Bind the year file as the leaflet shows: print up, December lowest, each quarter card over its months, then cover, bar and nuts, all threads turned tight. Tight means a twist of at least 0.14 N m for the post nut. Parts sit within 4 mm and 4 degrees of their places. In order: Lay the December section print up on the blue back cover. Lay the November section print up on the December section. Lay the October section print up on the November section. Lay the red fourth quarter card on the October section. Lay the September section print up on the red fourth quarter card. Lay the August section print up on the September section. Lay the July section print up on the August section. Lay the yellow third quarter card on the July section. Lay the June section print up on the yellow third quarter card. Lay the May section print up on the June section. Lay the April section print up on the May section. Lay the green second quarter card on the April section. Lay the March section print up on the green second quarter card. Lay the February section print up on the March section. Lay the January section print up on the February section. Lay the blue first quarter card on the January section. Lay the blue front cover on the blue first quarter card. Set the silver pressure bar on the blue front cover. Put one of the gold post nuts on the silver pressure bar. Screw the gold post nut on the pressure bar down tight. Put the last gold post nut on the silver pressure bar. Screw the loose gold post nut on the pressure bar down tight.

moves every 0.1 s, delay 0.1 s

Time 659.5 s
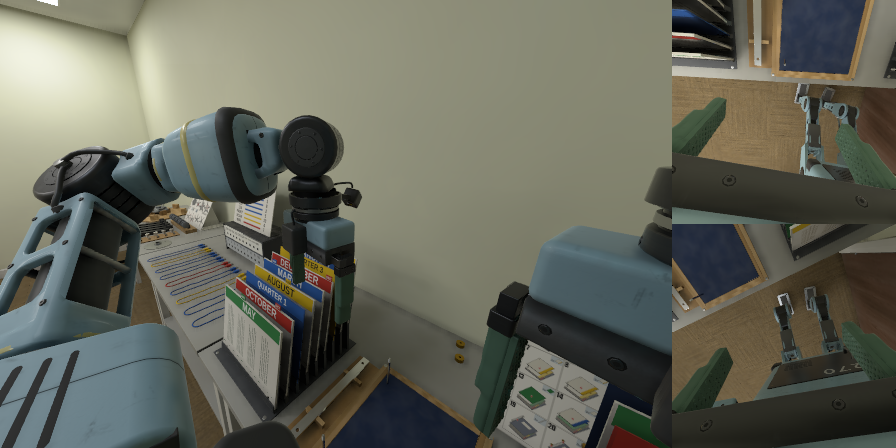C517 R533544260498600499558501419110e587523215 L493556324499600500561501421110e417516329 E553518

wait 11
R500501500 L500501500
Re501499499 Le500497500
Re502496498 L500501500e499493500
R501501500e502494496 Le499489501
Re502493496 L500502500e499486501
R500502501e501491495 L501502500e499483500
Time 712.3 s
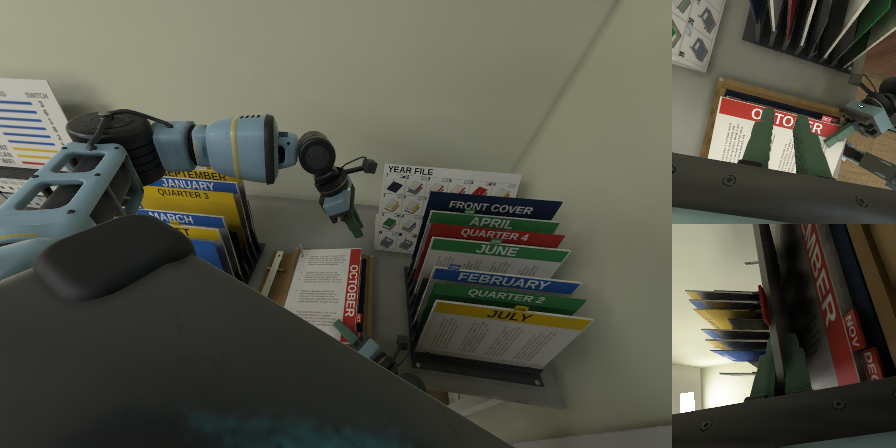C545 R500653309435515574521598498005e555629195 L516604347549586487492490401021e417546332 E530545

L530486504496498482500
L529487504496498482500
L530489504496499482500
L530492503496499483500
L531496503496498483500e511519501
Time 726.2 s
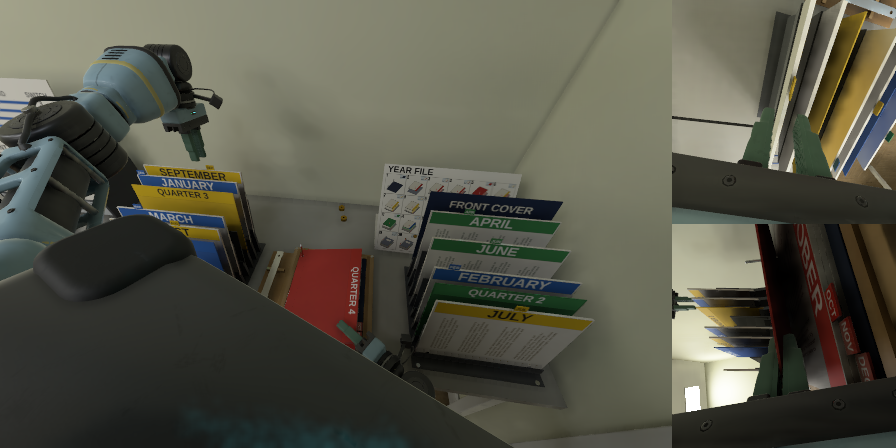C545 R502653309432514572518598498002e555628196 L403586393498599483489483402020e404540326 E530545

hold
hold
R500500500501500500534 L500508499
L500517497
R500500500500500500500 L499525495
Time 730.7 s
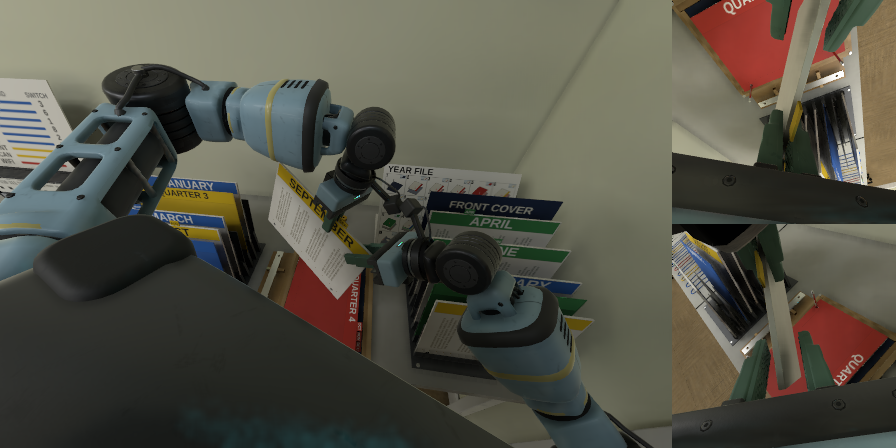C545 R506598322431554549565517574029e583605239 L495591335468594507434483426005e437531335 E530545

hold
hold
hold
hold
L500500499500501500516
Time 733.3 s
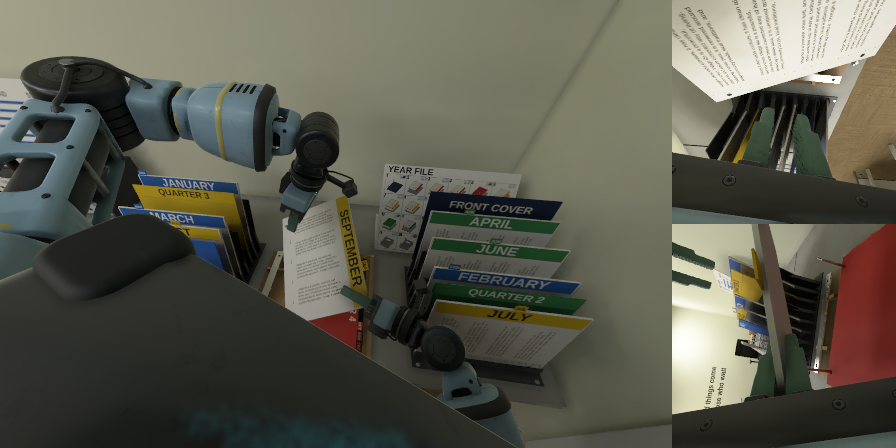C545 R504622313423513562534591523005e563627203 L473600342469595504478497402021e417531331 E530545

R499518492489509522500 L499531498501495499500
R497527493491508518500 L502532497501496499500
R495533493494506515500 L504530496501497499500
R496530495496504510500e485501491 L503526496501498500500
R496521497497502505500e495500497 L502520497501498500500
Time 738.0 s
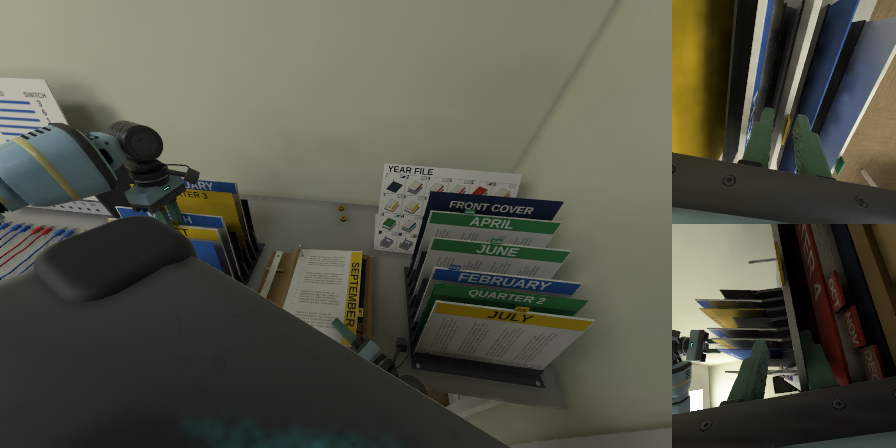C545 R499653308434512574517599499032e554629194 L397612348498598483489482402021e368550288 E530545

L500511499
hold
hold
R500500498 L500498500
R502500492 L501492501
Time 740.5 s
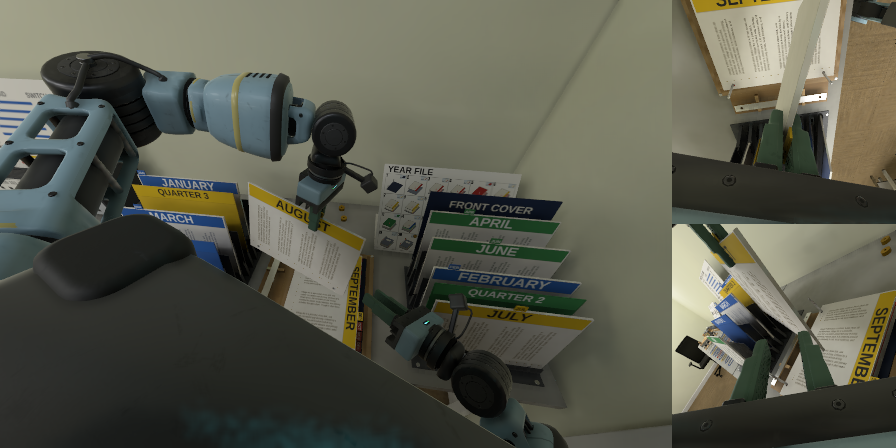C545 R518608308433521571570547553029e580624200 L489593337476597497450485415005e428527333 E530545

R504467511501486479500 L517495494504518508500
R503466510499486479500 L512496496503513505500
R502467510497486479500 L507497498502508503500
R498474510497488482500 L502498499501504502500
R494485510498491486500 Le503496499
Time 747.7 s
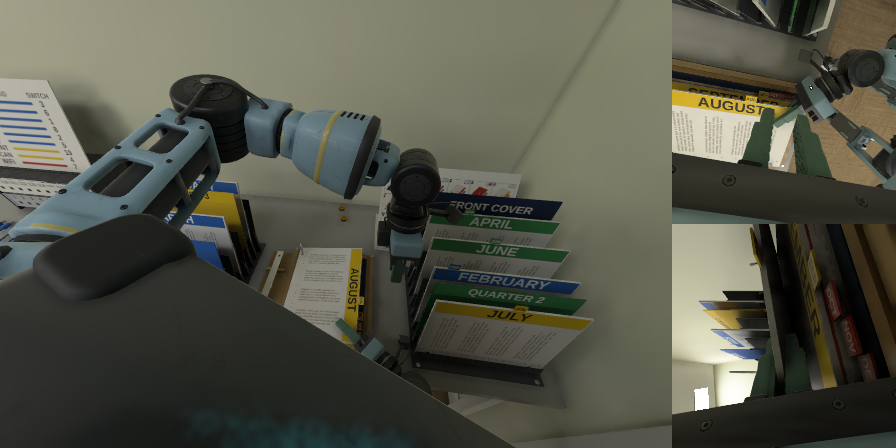C545 R501653309433510573514599498005e553629195 L535604313503599485489485402021e462535334 E530545

L550495486497500496500e541503489
L551499489e545503485
L549501492e544506482
L535503494500500499500e531506485
L519504497
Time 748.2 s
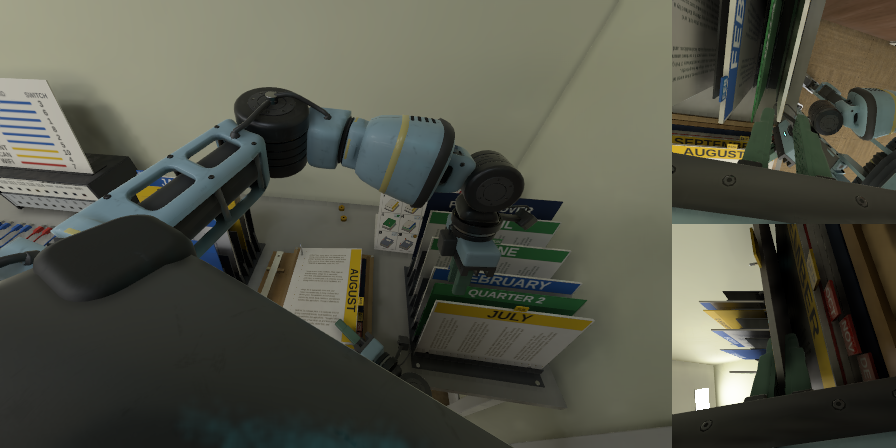C545 R501653309433510573514599498005e553628195 L562602307507598481488482402021e483538326 E530545

L511505498
L511505498
L512504498
L511505497
L507508498
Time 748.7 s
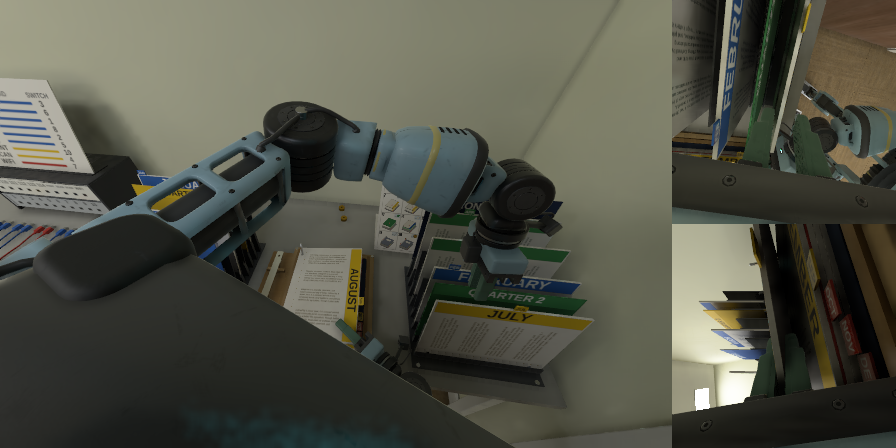C545 R501653309433510573514599498005e553629195 L569605306508598481488482402021e490541322 E530545

L504511498
hold
L500502499
L500500500
hold
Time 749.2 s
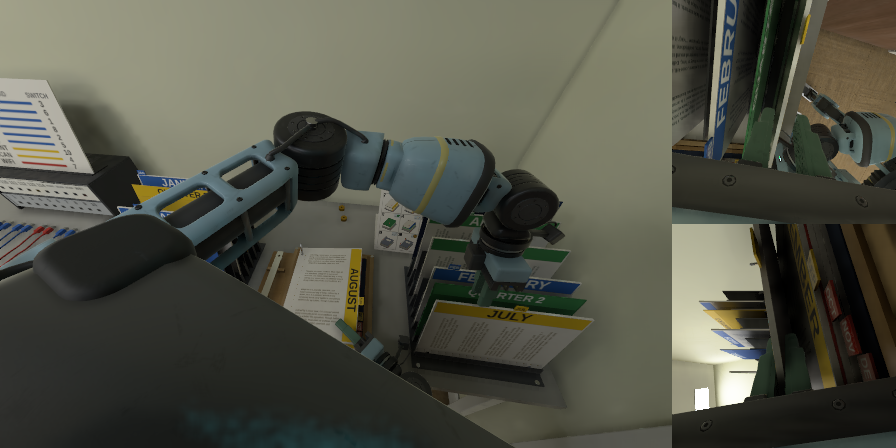C545 R501653309433511573514599498005e553629195 L570608305508598482488483402021e491542322 E530545

R500499500501500500517 L500502500
L501508498
L501515497
L502524495
L503529494
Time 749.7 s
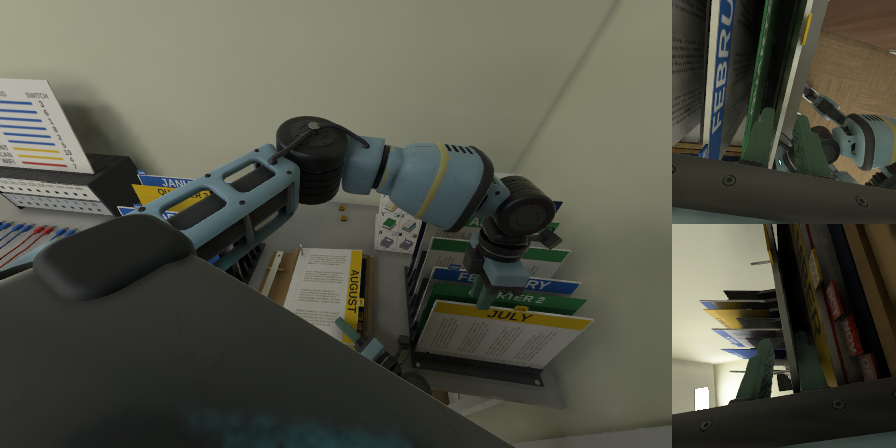C545 R501653309433510573514599499022e553629195 L571613305508598482488483402021e492546321 E530545

L503526495e505512496
L502519497500500500479e503507497
L501510498
hold
hold
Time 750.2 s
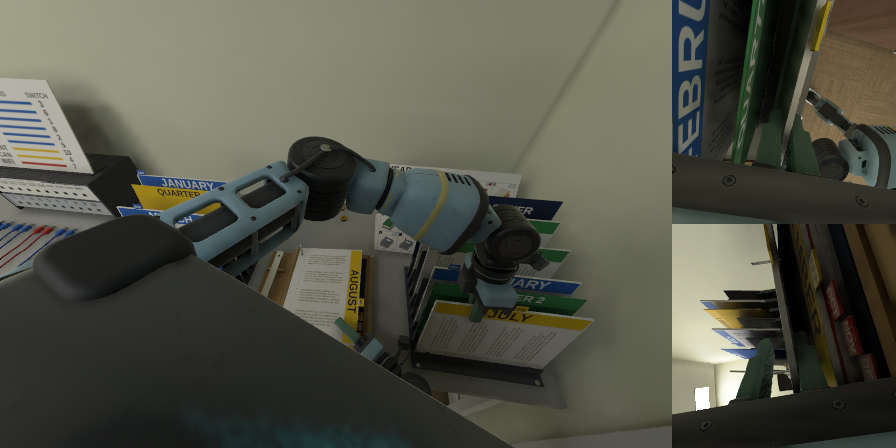C545 R501653309433510573514599499022e553629195 L572623303508598482488483402005e494550319 E530545

R500500498 L500499499
R502500492 L500492501
R504500485 L498484503
R505499479 L488475506
R506500474 L476470508500500499500
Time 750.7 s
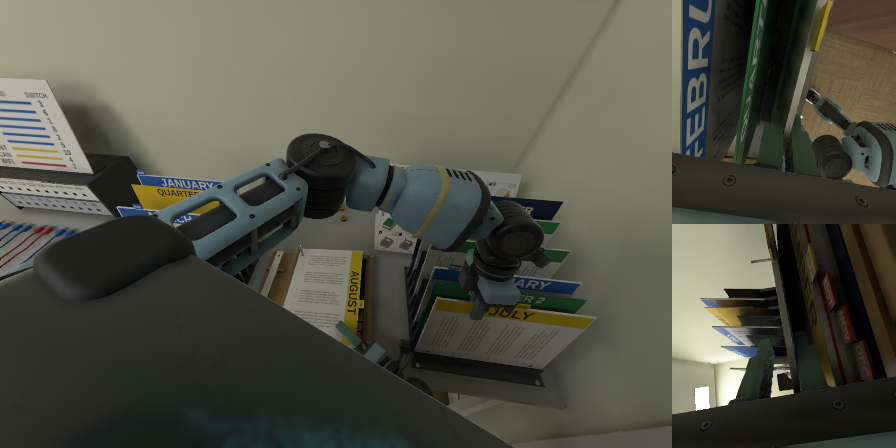C545 R502653305433510573514599499022e554629189 L570619303507598482488483402005e491547321 E530545

R506497473500500501500 L463465512e461475522
R506491474501499502508 L452464513e452473523
R506479479503499502500 L446466514e446475521
R506469485505498499500 L443471513e444480517
R507467492510497491500 L441478512500500500500e441486513
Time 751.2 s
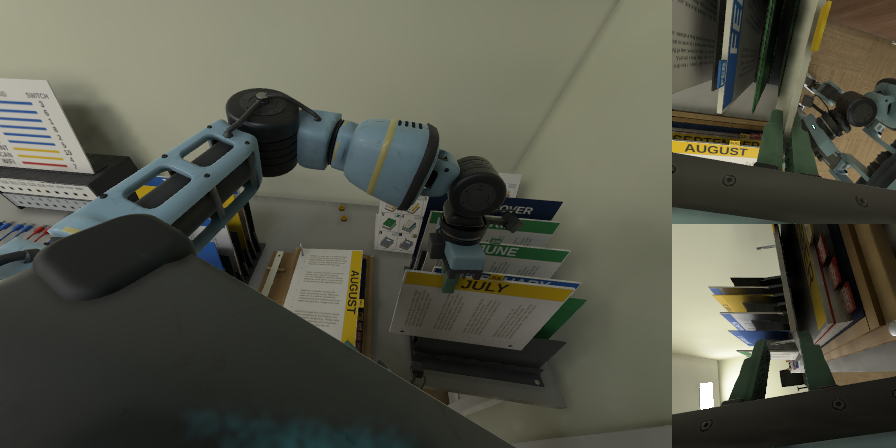C545 R506647293432507573512599502030e559628177 L547602310508598482488483402005e465534333 E530545

R508472498514496484500 L439486511e438491510
R509474500515496480500 L436494510e436497506
R509474501515496479500 L435498510e434500500
R510474501516496479500 L436499509e433502494
R510475500516495479500 L437499510501501500500e436504489
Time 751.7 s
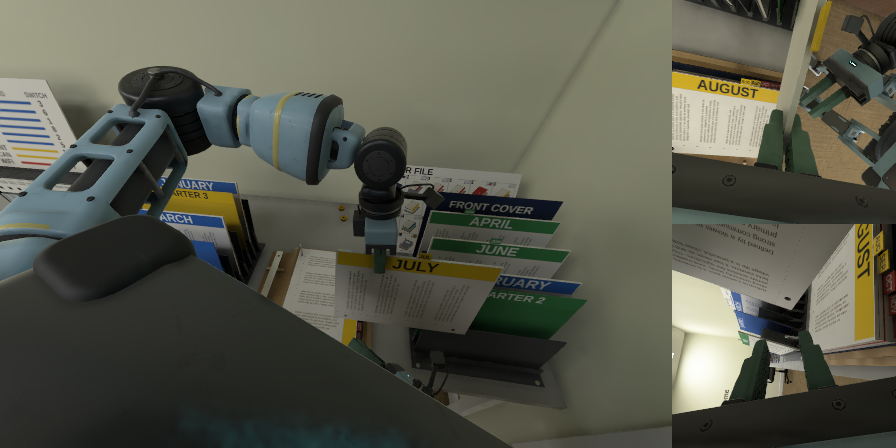C545 R510631291430511570542586528030e571626178 L514596314509598482488483402005e430532334 E530545

R510476500515496479500 L443498517501505503500e446504487
R510474502515496479500 L452493526502510505500e461501488
R510471504515495479500 L466489536504517507500e482496493
R510472507513494478500 L477488543505522509500e500494499
R509464517509492478500 L483483547505524510500e508489501
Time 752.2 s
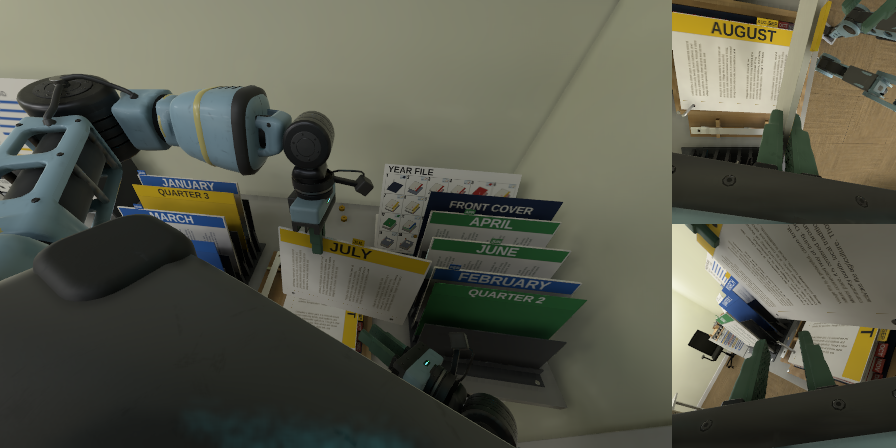C545 R516617292430520569567552553030e580624185 L488593327497599485470484406005e415532330 E530545

R508460526505489478500 L484484547505524510500
R506458534500488479500 L485487543505522509500
R504457538497488481500 L487488538504519508500
R501463536496489483500 L490490528503514506500
R497473532496491486500 L494493517502509503500
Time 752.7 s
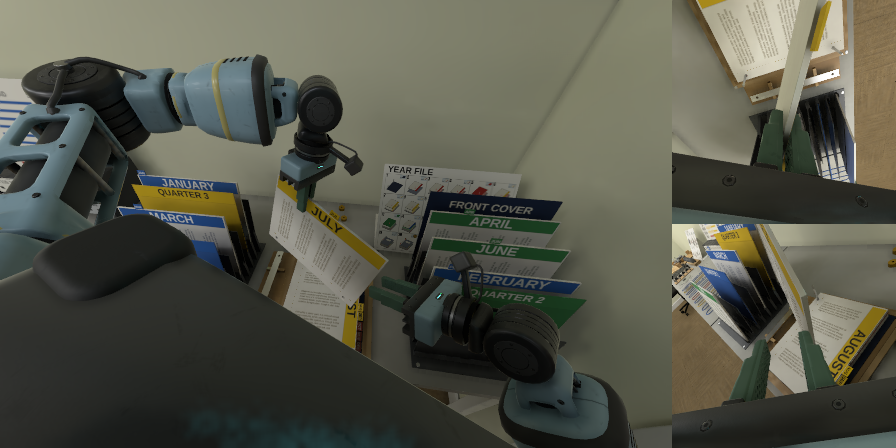C545 R519595308429545555568522570030e591610225 L479586349476597497438483423005e419528331 E530545

R489491525498495492500 L497497507
R481508518 L500499502
R477517515
R477517514
R481514512500500500500
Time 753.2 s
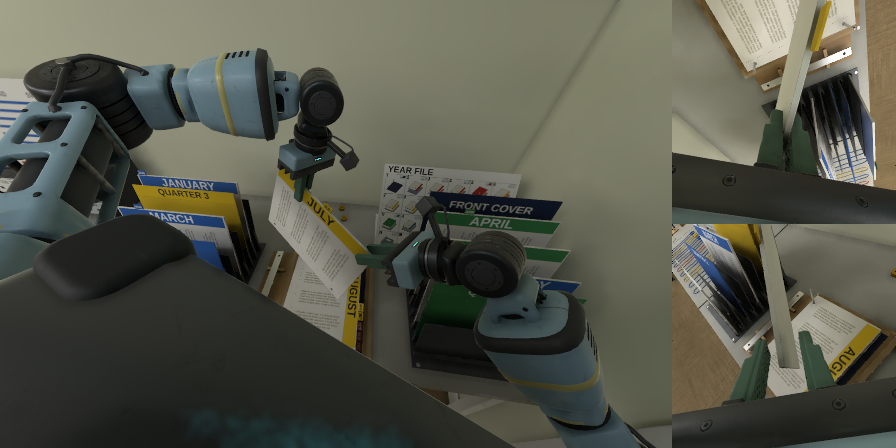C545 R510596320431553549566518573030e584606238 L478585352475597500435483426005e419528331 E530545

R486510509500500500470 L500499500
R492505505
R498502501
hold
L501499500500501500500
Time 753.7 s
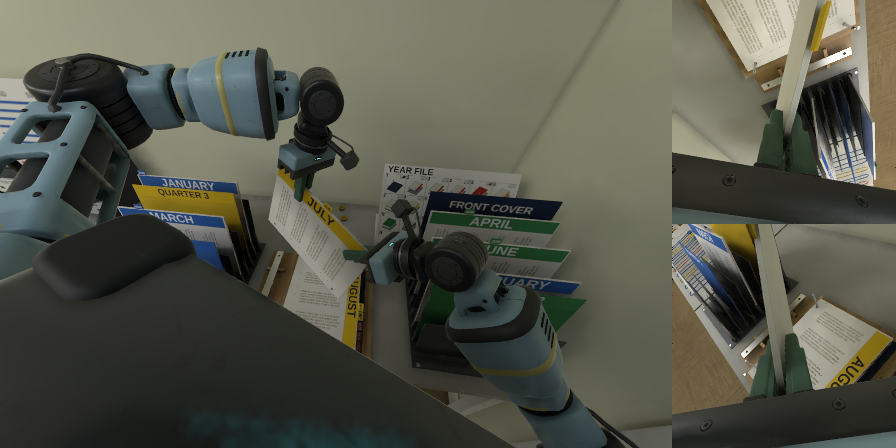C545 R505599324431554549566517573005e581606239 L478585352474597500435482426005e419528331 E530545

L500499500
hold
hold
L500500500500501500516
hold
hold
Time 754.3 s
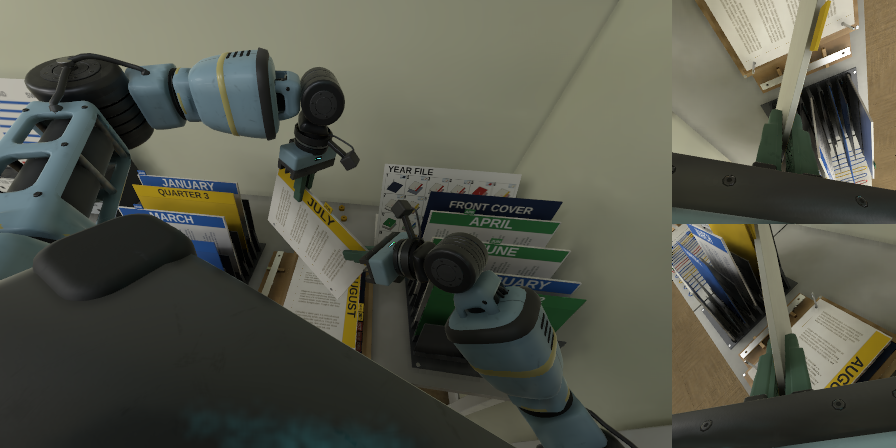C545 R505600323431554549566518573005e581606240 L478585352474597500435482426020e419528331 E530545

hold
R500501499 L501496500
R499506498 L503488500
R499510498 L506479500
R499512498 L507472499
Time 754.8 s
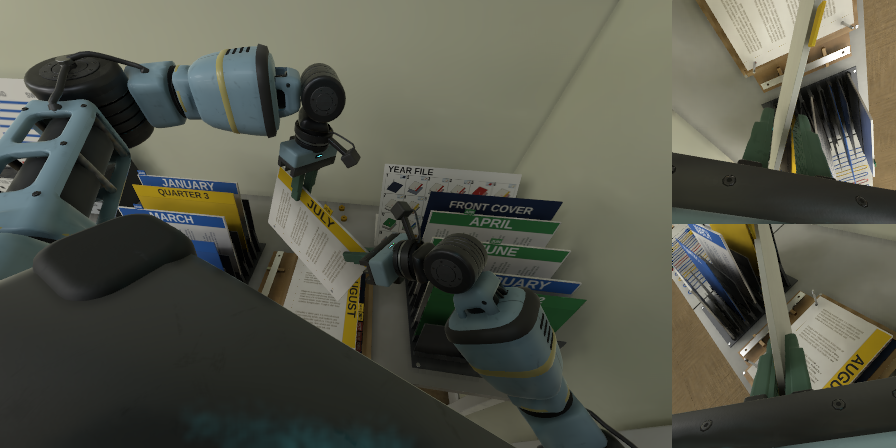C545 R505602323431554548566518573005e581607238 L479581352474597500434483427021e421526331 E530545

R499512497500501503500 L505478498501497500500
R499512496498502506500 L500493496503493500500e500493498
R499512495495504510500 L495508494504490501500
R498511494493507515500 L492516493504488501500
R498511493491508519500 L491521493504488500500
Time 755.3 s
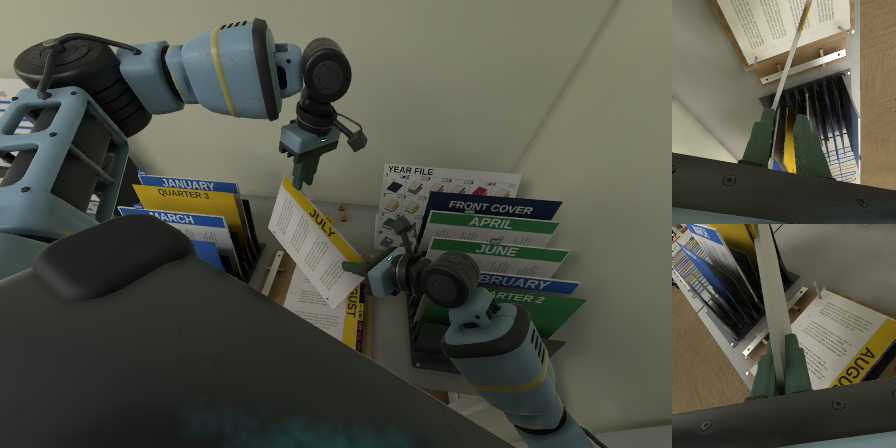C545 R505608321428549549567529569005e578613231 L480577350474596501443486419021e420525330 E530545

R498511492490508520500 L491522493504488500500
R498512492489509521500 L491521492504488501500
R498512492489509521500 L491521492504488501500
R498512493489509521500 L492522493504488500500
R498512493489509521500 L492522493504488500500e494506499
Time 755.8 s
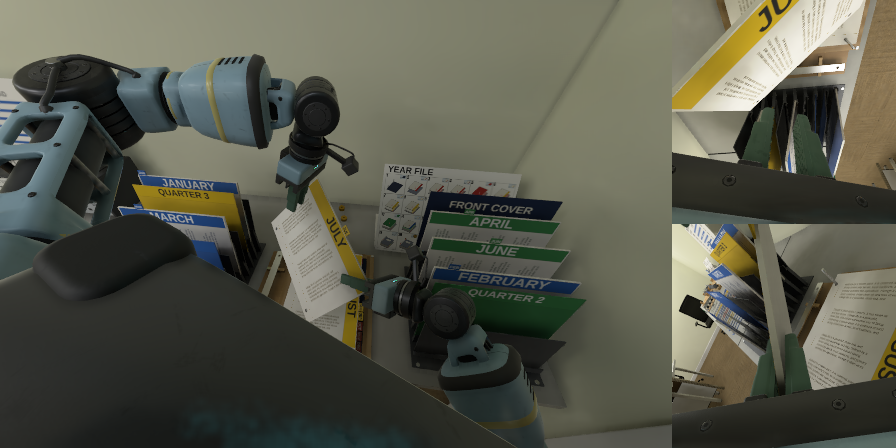C545 R504615317421531553558566548005e571622217 L475588346472596503463492407021e416530330 E530545

R498512493490509521500 L493522493503490501500e496505500
R499512493490509521500 L496523494503492500500e498507501
R499513492489509521500 L498525495502493500500
R500512493489509520500 L499525496502494500500
R499514493490509520500 L500525496501495500500
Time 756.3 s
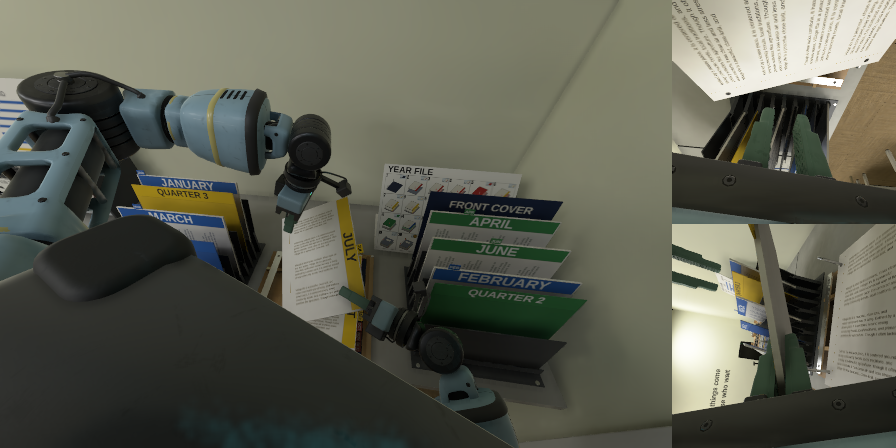C545 R503622313423513563533592522005e560627202 L472601343470595503480497402021e415534330 E530545

R499517493490509521500e473503476 L501526496501496500500
R497523493491508519500e479502480 L503526496501497500500
R496529493493506515500e487501486 L503526496501498500500
R495531494495504510500e495501492 L503525497501498500500
R496523497498502505500e498500497 L502520498501498500500
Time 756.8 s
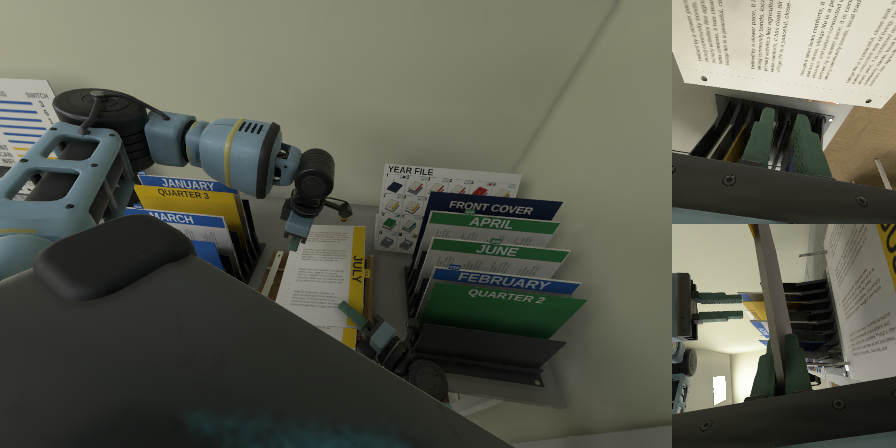C545 R502635310431500572503600502005e551629193 L473616341469595503486499401021e418540332 E530545

R498514498499501502500e498499499 L501514498500498500500
hold
hold
hold
L500500500
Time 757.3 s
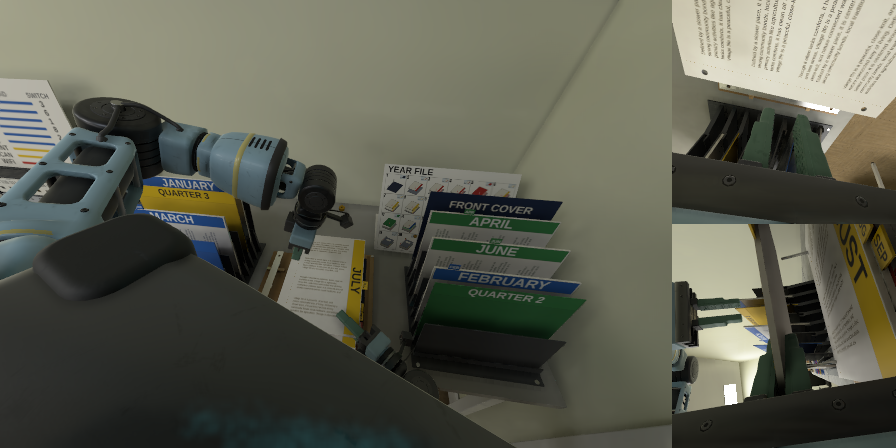C545 R501640309432500574500600500005e551629193 L473621340469595503488500401021e419541333 E530545

R500499500
hold
R499500500
R498501500e501500501
R498503500e502500502
R499506500e499500501
R499507499e497500501
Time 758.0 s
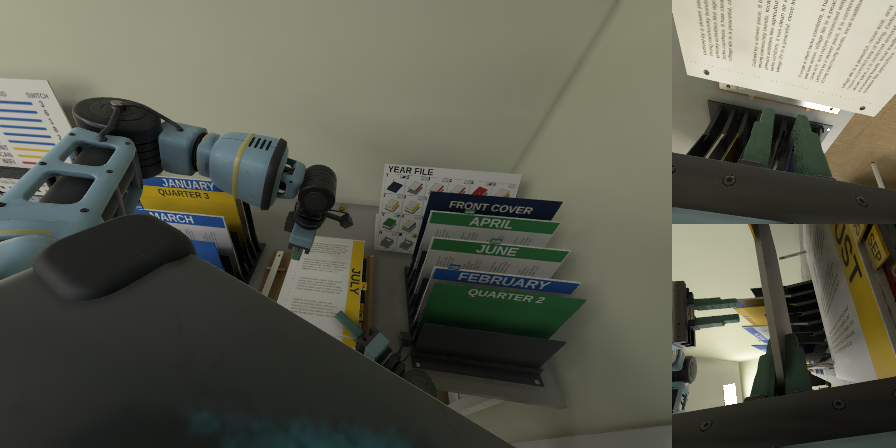C545 R501642309432500574500600500005e552629194 L473620340469595503488500401021e419541333 E530545

R500508499e499500501
R500509500501500500500e500500502 L498498502500500499500
R500512500501500498500 L495495505
R500513500501500495500 L488488511498500497500
R500514500500500494500 L481480519497500495500
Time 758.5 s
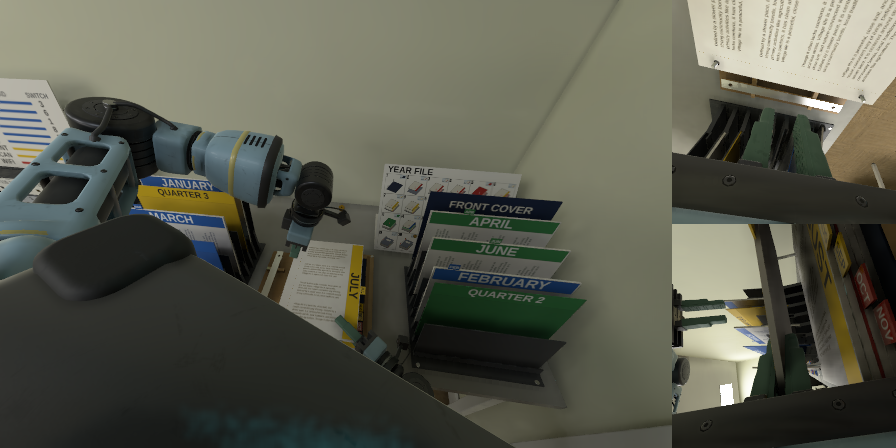C545 R500648309432503574504600500005e552629195 L471618343471596502488499401021e415540331 E530545

R499513500500500494500 L475475524496499494500
R499509500500500496500 L473473526495499494500
R500505500501500497500 L472472527495499494500
L471471528496500494500
L472471528496500494500e482493488
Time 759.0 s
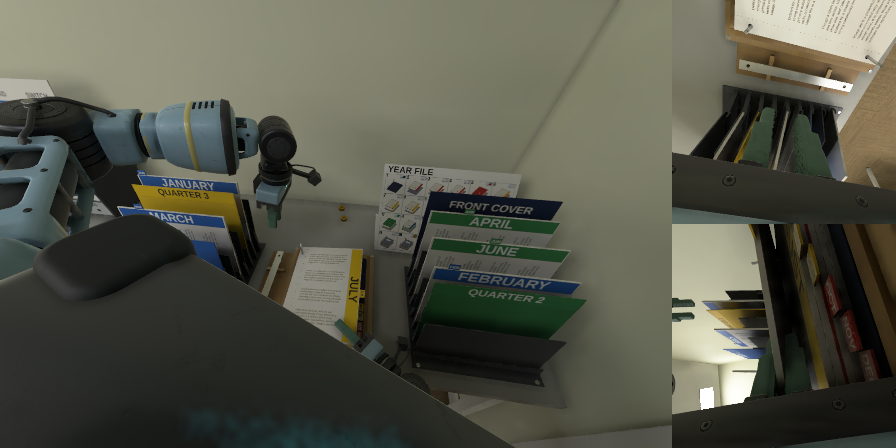C545 R500653309433509574511599499005e553629195 L456603356484598493489491401021e399538323 E530545

L471471527495499494500
L471471527495499494500
L470472527496499495500
L466477524496500496500
L460483520497500496500
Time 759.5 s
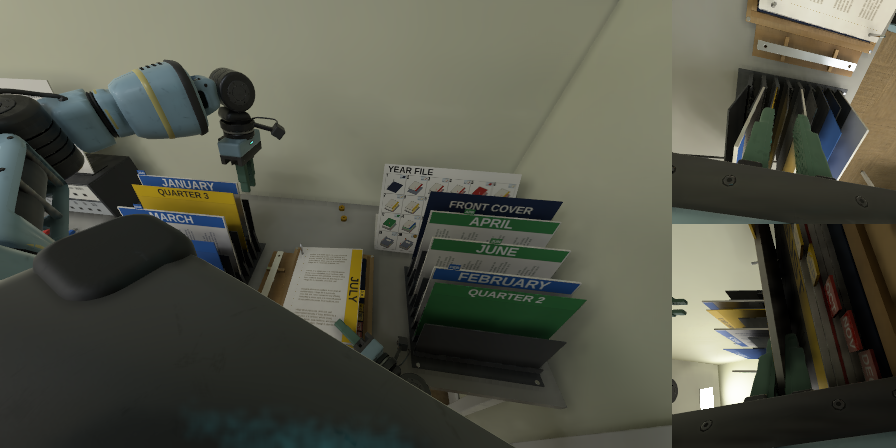C545 R500653309433509574511599499005e553629195 L439588370495599484488484402021e394536319 E530545

L455489516
L452496511500500499500
L451500508500500500500
L450501507e488501490
L454504506
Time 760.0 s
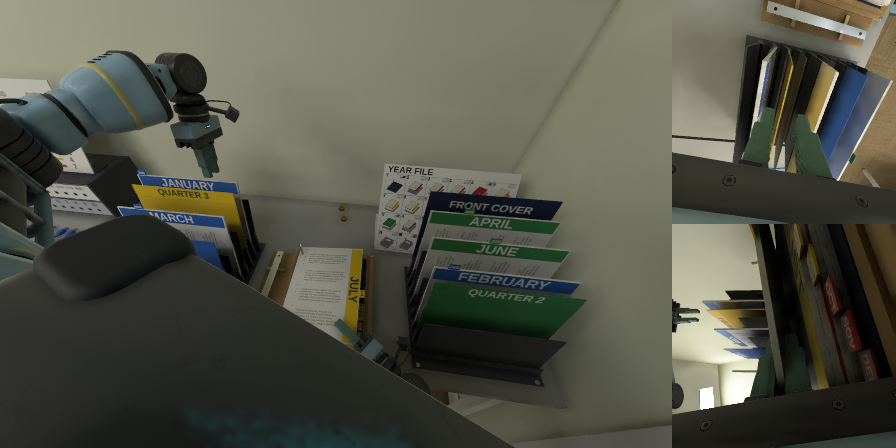C545 R500653309433509574511599499005e553629195 L413586376498598483488483402021e387538314 E530545

L462509504
L473512501
L487513499
L496510499
hold
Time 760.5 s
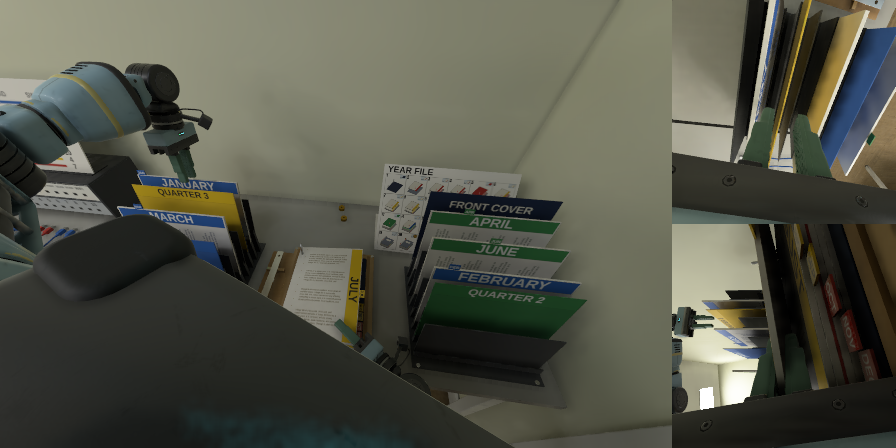C545 R500653309433509573511599499005e553629195 L401592376498598483488483402021e384540311 E530545

L500501500
hold
hold
R500500500501500500510 L500508499
R500499500501500500509 L500517497
L500525496
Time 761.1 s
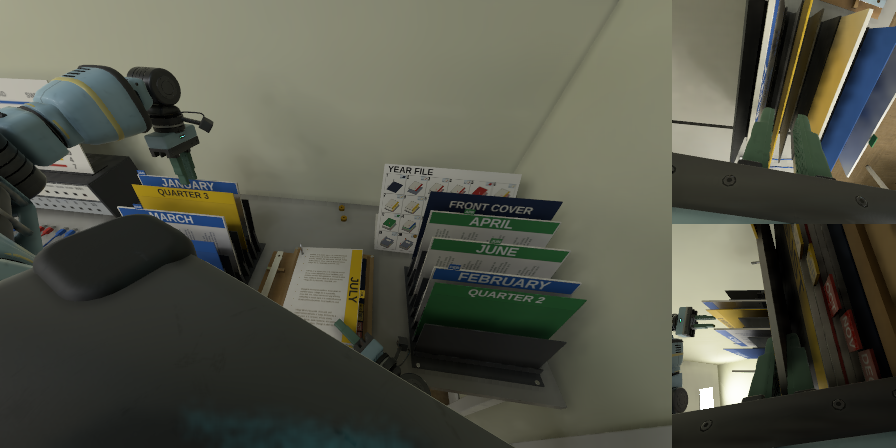C545 R500653309433509573511599499015e553629195 L401594376498599483488483402021e384541311 E530545

L500528495
L500526495
L500520496500500500479
L500511497
hold
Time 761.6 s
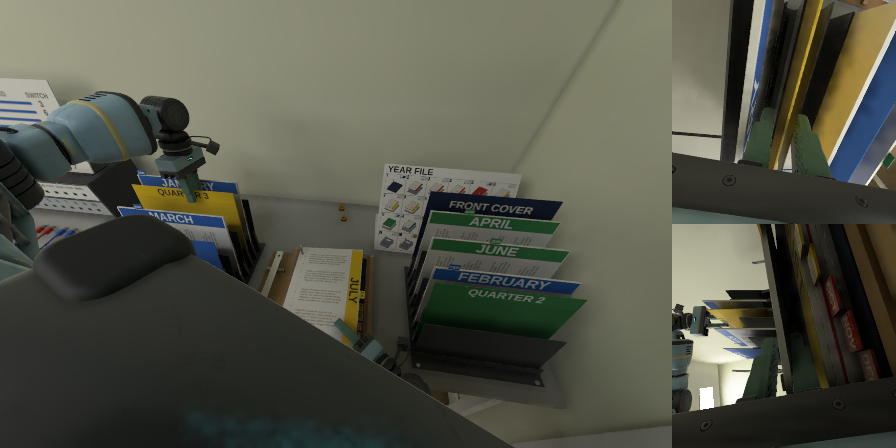C545 R500653309433508574512599499014e553629195 L400607373497598483488483402009e382544309 E530545

hold
R500500499 L500499501
R501500493 L500493502
R504500486 L503486502
R506500478 L516482501
